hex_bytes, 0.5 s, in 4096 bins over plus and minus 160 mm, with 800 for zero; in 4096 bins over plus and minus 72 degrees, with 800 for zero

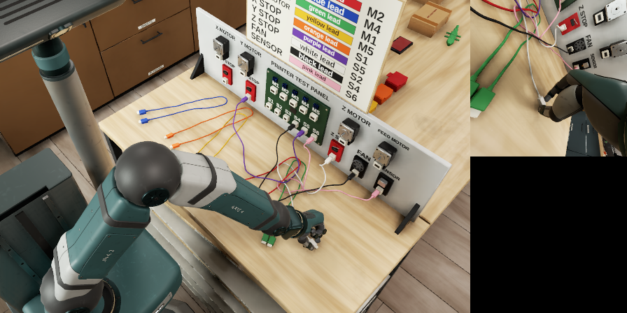R 196 993 498, 27 93 -25, 68 1 73, 4, tips 17 34 123, 16 61 125, 7 44 66. Base. Camera 1009, -1 78 62, 100 1 0

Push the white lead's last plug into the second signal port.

7658016717FB7F77FDDFF7F27CB80D7FB81E8067FA804837800800800
